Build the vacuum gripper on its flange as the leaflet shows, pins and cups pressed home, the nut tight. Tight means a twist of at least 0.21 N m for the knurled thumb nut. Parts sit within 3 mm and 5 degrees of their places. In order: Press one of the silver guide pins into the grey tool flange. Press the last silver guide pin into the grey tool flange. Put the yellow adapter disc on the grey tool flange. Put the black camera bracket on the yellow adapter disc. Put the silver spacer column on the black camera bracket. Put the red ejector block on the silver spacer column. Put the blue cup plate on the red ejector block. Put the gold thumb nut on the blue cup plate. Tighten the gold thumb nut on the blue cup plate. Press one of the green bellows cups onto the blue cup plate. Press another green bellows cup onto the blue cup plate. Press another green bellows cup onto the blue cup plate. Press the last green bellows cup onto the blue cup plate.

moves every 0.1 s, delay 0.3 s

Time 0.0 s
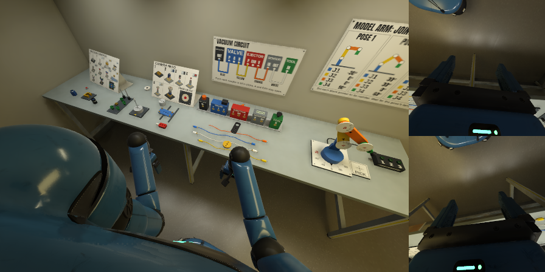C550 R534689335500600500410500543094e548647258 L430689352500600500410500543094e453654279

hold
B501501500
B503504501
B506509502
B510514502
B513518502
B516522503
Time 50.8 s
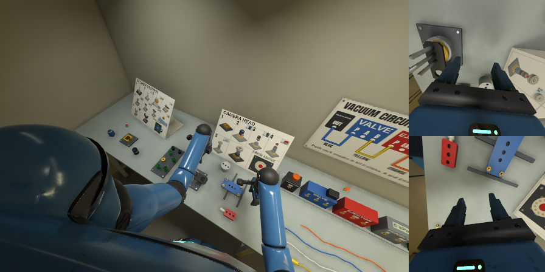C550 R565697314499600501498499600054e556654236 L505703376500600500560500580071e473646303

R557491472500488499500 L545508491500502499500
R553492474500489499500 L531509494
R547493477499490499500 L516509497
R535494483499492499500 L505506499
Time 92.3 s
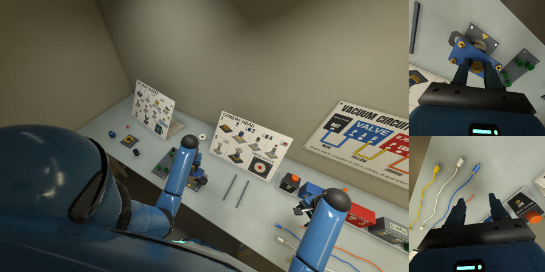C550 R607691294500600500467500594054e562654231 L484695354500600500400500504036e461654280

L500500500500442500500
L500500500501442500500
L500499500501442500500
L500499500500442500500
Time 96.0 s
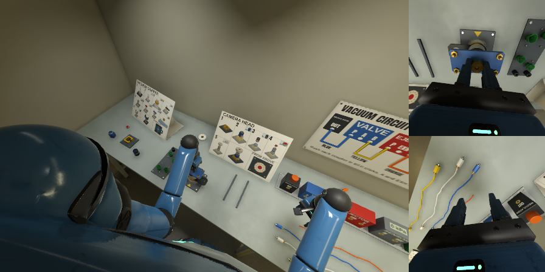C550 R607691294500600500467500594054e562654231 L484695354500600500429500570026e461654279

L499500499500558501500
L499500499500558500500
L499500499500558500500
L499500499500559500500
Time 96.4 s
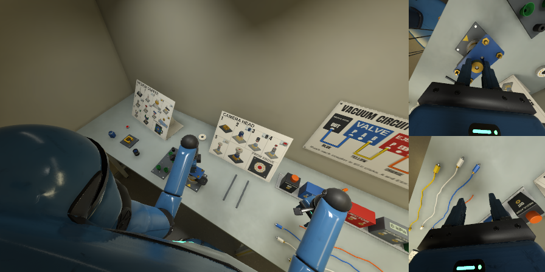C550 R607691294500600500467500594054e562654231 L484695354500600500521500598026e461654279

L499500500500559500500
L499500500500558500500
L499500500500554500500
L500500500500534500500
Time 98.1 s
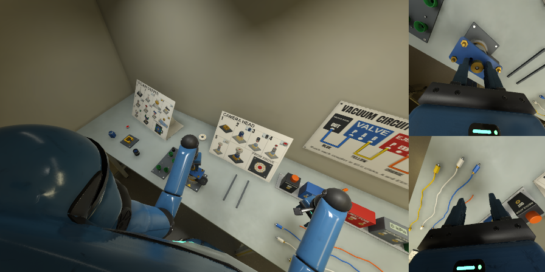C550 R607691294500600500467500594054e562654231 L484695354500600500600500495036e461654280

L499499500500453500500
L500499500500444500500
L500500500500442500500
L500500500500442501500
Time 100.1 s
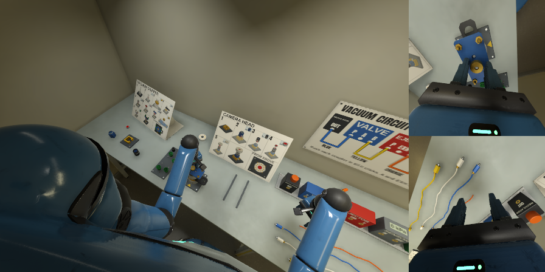C550 R607691294500600500467500594054e562654231 L484695354500600500419500441036e461654280

L500500500501442500500
L500500500501442500500
L500500499500441500500
L500499500500441500500
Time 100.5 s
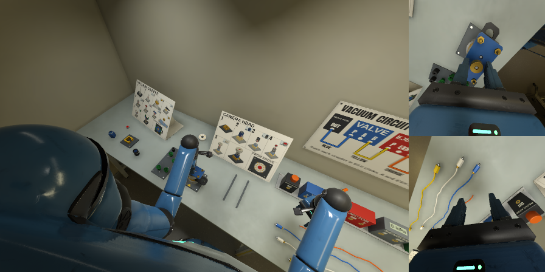C550 R607691294500600500467500594054e562654231 L484695354500600500495500400036e461654280

L500499500500446500500
L500500500500467500500
L499500500500489500500
L499500500500498500500
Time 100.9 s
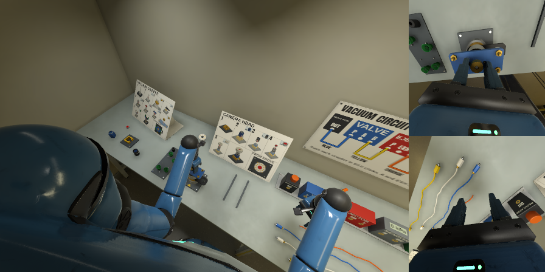C550 R607691294500600500467500594054e562654231 L484695354500600500574500433036e461654280

hold
hold
L500499500500501500464
hold
L500500500500500500500
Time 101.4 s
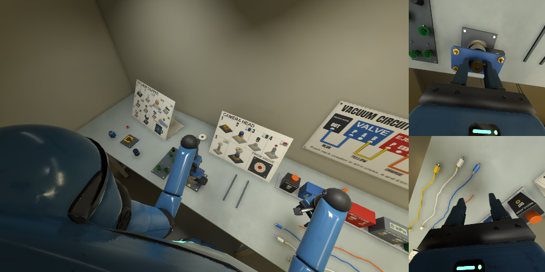C550 R607691294500600500467500594054e562654231 L484695354500600500586500449036e461654280

L500500500
L500500500500504500500
L500500500500525500500
L500500500500547500500
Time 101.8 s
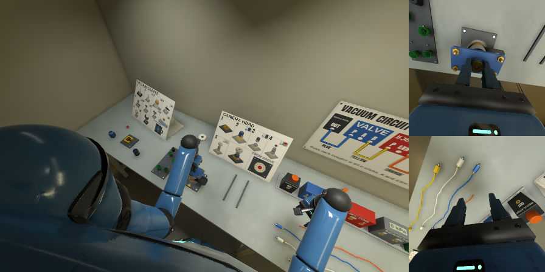C550 R607691294500600500467500594054e562654231 L484695354500600500586500449027e461654280

L500500500500556500500
L500500500500558500500
L500500500500558500500
L500500500500558500500
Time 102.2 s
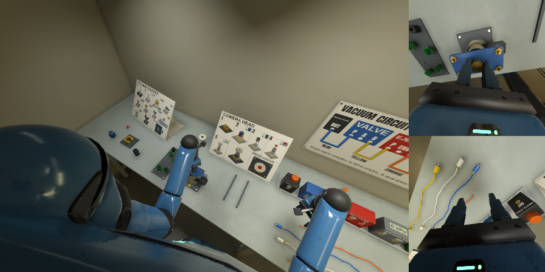C550 R607691294500600500467500594054e562654231 L484695354500600500552500415027e461654280

L500500499500558500500
L500500499500558500500
L501500499500559500500
L500500499500559500500
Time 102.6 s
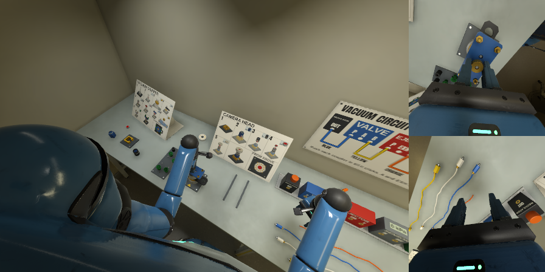C550 R607691294500600500467500594054e562654231 L484695354500600500467500406027e461654280

L500500499500559500500
L500500499500558500500
L500500499500558500500
L500500499500559500500
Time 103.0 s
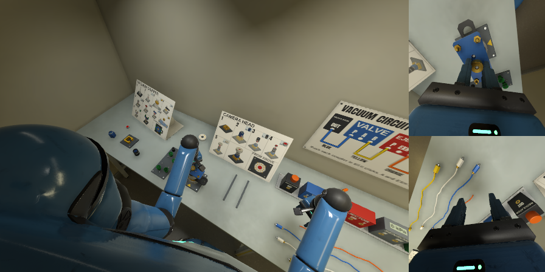C550 R607691294500600500467500594054e562654231 L484695354500600500406500467027e461654280

L500500499500559500500
L500500499500558500500
L499500499500558500500
L499500499500558500500
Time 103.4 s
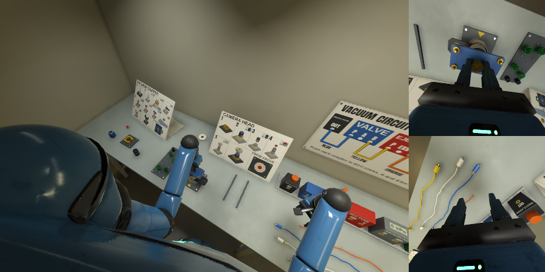C550 R607691294500600500467500594054e562654231 L484695354500600500415500553027e461654279

L499500499500558501500
L499500499500559501500
L499500499500559500500
L499500499500558500500
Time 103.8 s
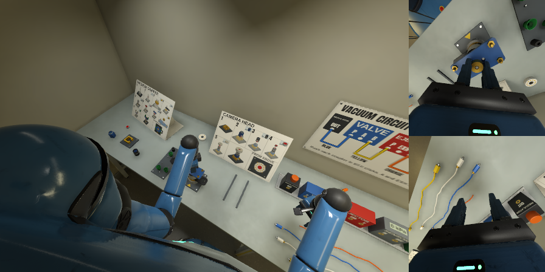C550 R607691294500600500467500594054e562654231 L484695354500600500487500599027e461654279

L499500499500558500500
L499500500500558500500
L499500500500558500500
L499500500500554500500
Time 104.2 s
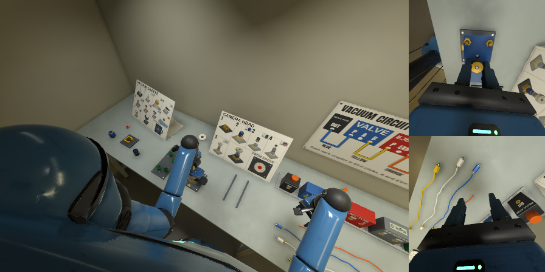C550 R607691294500600500467500594054e562654231 L484695354500600500577500564026e461654279

L499500500500534500500
L500500500500512500500
hold
hold
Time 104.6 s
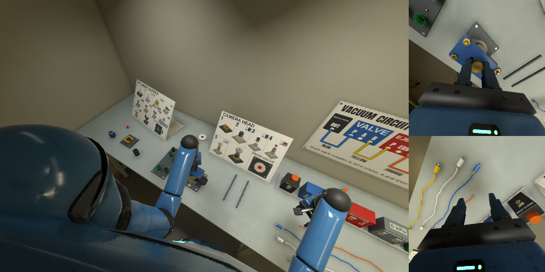C550 R607691294500600500467500594054e562654231 L484696354500600500600500499026e461654280

L499500500500500500514
L499500500500500500510
hold
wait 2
L500500500
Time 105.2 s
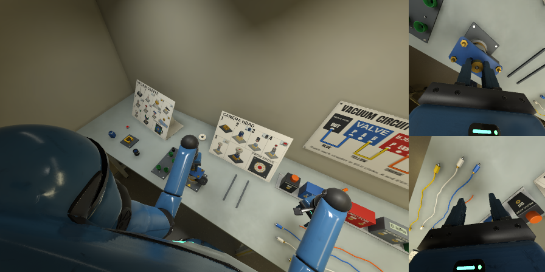C550 R607691294500600500467500594054e562654231 L484696354500600500600500494026e461654280

L501500500500486500500
L501500500500463500500
L500499500500447500500
L500499500500442500500
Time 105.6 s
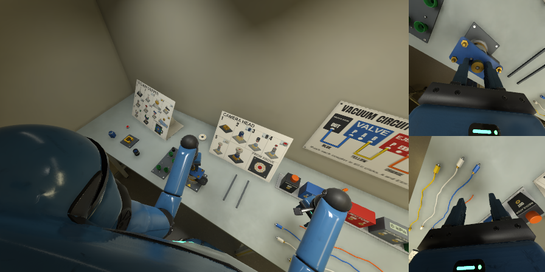C550 R607691294500600500467500594054e562654231 L484696354500600500600500494036e461654279

L500500499500442500500
L500500499500442500500
L500500500500442500500
L500500500500442500500
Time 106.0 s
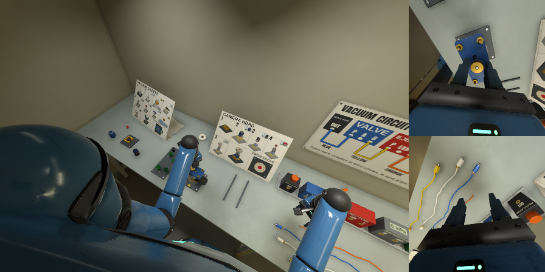C550 R607691294500600500467500594054e562654231 L484696354500600500580500560036e461654280

L500499500500441500500
L500499500499442500500
L500500500499442500500
L500500500500441500500
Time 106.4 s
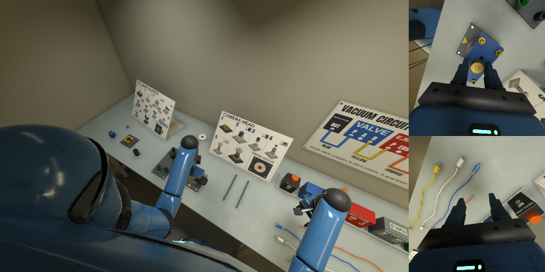C550 R607691294500600500467500594054e562654231 L484696354500600500503500600036e461654279

L500500500500442500500
L500500500500442500500
L500500500500442500500
L500499500500442500500
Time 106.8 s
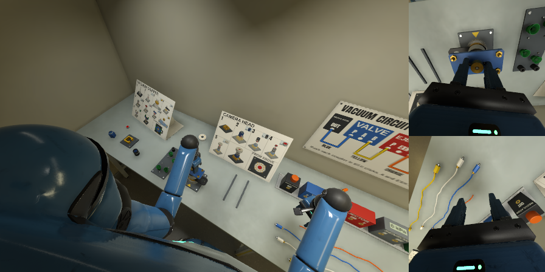C550 R607691294500600500467500594054e562654231 L484696354500600500424500565036e461654280

L500499500500441500500
L500500500500441500500
L500500500500442500500
L499500499500442500500
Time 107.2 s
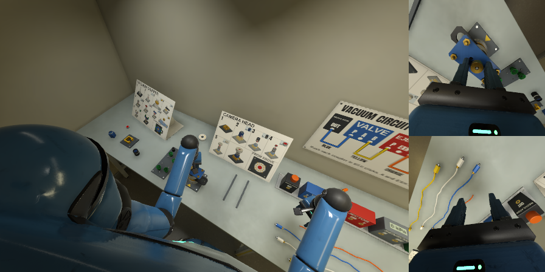C550 R607691294500600500467500594054e562654231 L484696354500600500402500482036e461654280

L499500499500442500500
L500500500500442500500
L500499500500441500500
L500499500500442500500
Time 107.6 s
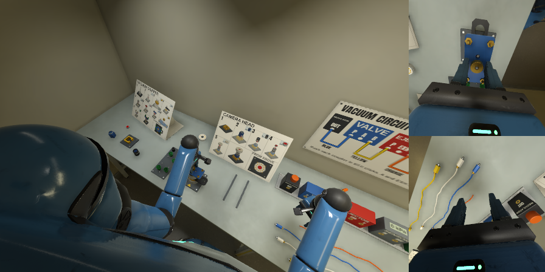C550 R607691294500600500467500594054e562654231 L484696354500600500452500412036e461654280

L500500500500442500500
L500500500501442500500
L500500500501455500500
L500500500500478500500
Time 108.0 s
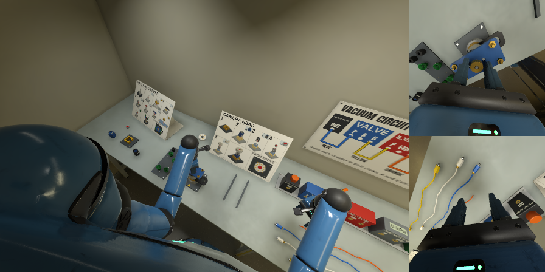C550 R607691294500600500467500594054e562654231 L484696354500600500539500408036e461654280

hold
hold
L500499500500501500464
hold
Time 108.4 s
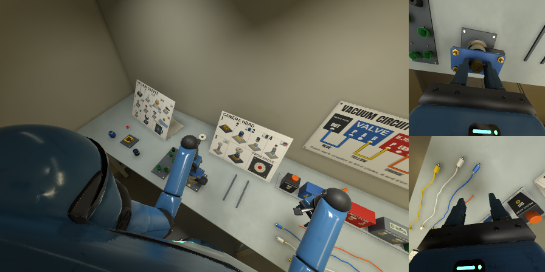C550 R607691294500600500467500594054e562654231 L484696354500600500586500449036e461654279

hold
L500500499
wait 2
L500500500500504500500
L500500500500524500500
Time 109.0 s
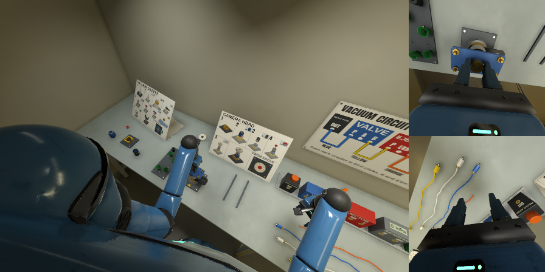C550 R607691294500600500467500594054e562654231 L484695354500600500586500448027e461654279

L500500500500546500500
L500500500500556500500
L500500500500558500500
L500500499500559500500
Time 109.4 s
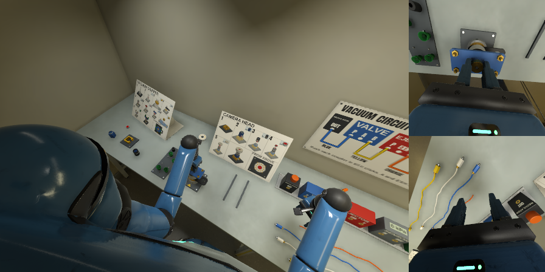C550 R607691294500600500467500594054e562654231 L484696354500600500576500436027e461654280

L500500499500559500500
L500500499500559500500
L500500499500558500500
L500500499500558500500
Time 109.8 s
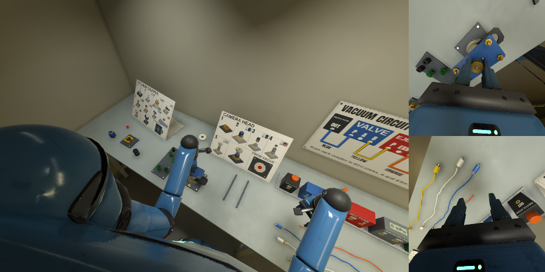C550 R607691294500600500467500594054e562654231 L484696354500600500488500401027e461654279

L500500499500559500500
L500500499500559500500
L500500499500558500500
L500500499500558500500
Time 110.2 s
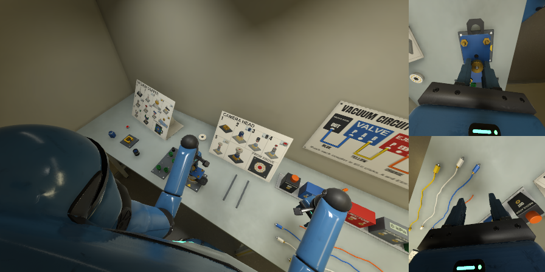C550 R607691294500600500467500594054e562654231 L484696354500600500422500437027e461654280

L500500499500558500500
L500500499500558500500
L500500499500559500500
L500500499500559500500
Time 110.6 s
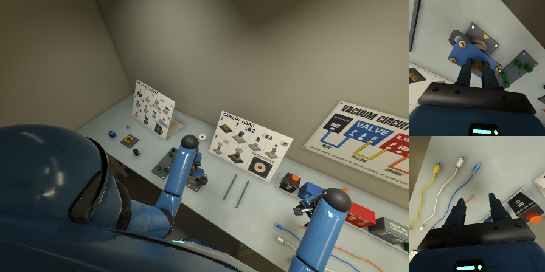C550 R607691294500600500467500594054e562654231 L484696354500600500402500522027e461654280

L500500499500558500500
L499500499500558500500
L499500499500559500500
L499500499500559500500
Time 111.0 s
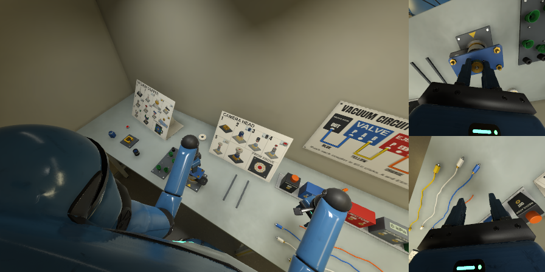C550 R607691294500600500467500594054e562654231 L484696354500600500456500590027e461654280

L499500499500558500500
L499500499500558500500
L500500499500558500500
L500500500500558500500
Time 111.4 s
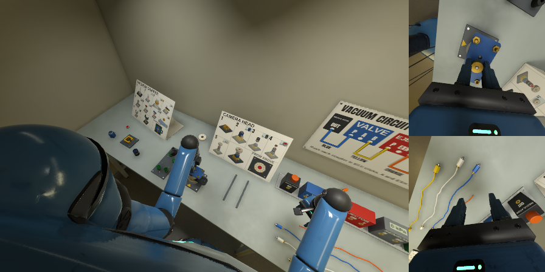C550 R607691294500600500467500594054e562654231 L484696354500600500542500591027e461654279

L500500500500555500500
L499500500500534500500
L500500500500511500500
hold
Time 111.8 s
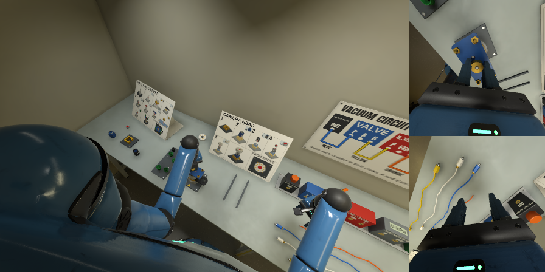C550 R607691294500600500467500594054e562654231 L484696354500600500599500514027e461654279

hold
L500500500500500500514
L500500500500500500509
hold
hold
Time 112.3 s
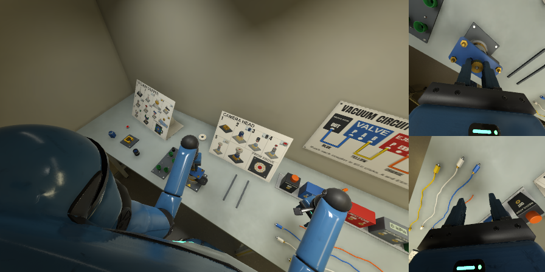C550 R607691294500600500467500594054e562654231 L484696354500600500600500494027e461654279

hold
hold
L499500499500488500500
L499500499500465500500
L500499500500450500500
